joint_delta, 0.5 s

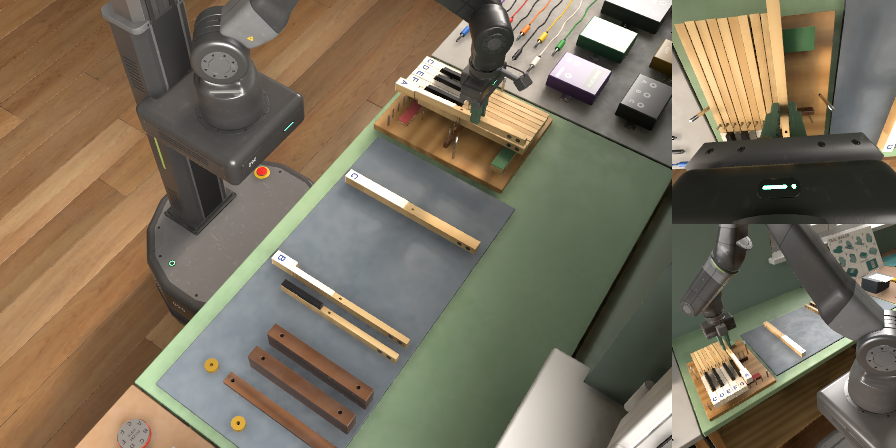R joints -37 46 82 -2 50 38, 532 269 100, 5 0 -100, 1 -100 0, 12. Torso joints 405. Base. Camera 918 -766 1258, -33 45 -83, 81 59 -1

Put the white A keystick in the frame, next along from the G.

R500510503500487501488 B500500500
